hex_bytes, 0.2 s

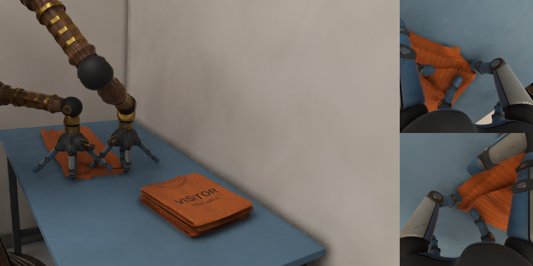R -282 670 1596, -2 100 4, -36 -5 93, 34, tips 0 -27 178, 140 0 163, 0 26 178, -146 0 158. L -471 669 1486, -1 100 5, 22 5 -97, 35, tips 0 28 179, 146 0 158, 0 -27 179, -144 0 159. Base. Camera 1489, 2 30 96, 100 -7 0

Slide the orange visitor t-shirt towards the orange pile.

800800800800800800CCC8008008008008008008078228188008008007F680581A800800800D08800800800800800800800800800800800800800800800
